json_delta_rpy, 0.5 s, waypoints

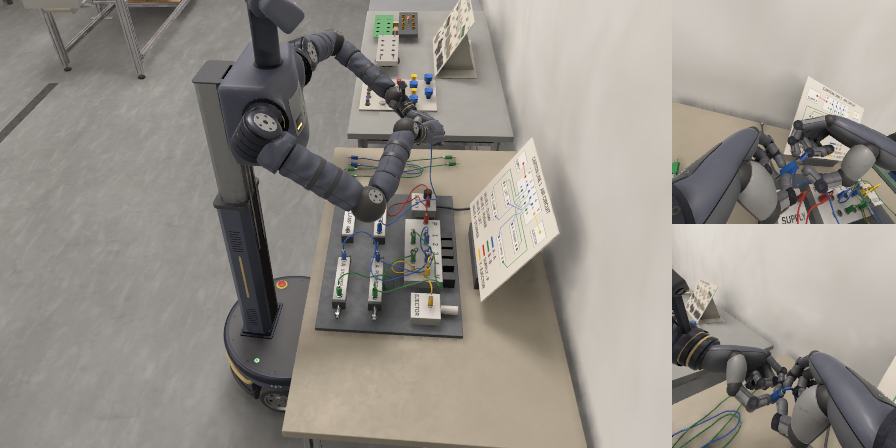R 485 217 217, -8 51 -85, 82 52 24, 6, tips 18 32 107, 18 62 108, 6 44 76, -10 40 66, -21 39 59. L 483 224 199, 9 -91 -41, -99 -11 3, 3, tips 18 -33 107, 19 -57 108, 7 -45 63, -10 -43 56, -22 -42 51. Base. Camera 508 -1379 1250, -16 73 -66, 98 17 -4

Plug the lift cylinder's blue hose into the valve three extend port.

{"right": {"position": {"x": -0.1, "y": 2.6, "z": 1.3}, "rotation": {"roll": -7.2, "pitch": 1.1, "yaw": 0.9}, "thumb": {"thumb_x": -0.1, "thumb_y": -0.1, "thumb_z": 0.0}, "index": {"index_x": 0.2, "index_y": 0.2, "index_z": -0.5}, "middle": {"middle_x": 0.0, "middle_y": 0.0, "middle_z": -1.0}, "ring": {"ring_x": 0.0, "ring_y": 0.1, "ring_z": 0.2}, "little": {"little_x": 0.2, "little_y": 0.0, "little_z": 0.0}}, "left": {"position": {"x": 0.1, "y": -0.2, "z": -0.1}, "rotation": {"roll": 0.1, "pitch": 0.0, "yaw": 0.0}, "grip": 0.00, "thumb": {"thumb_x": 0.8, "thumb_y": -3.3, "thumb_z": -1.4}, "index": {"index_x": 0.7, "index_y": 4.1, "index_z": -2.0}, "middle": {"middle_x": 0.0, "middle_y": 0.0, "middle_z": 2.0}, "ring": {"ring_x": -0.3, "ring_y": 0.3, "ring_z": 0.3}, "little": {"little_x": 0.9, "little_y": 0.0, "little_z": 0.9}}}
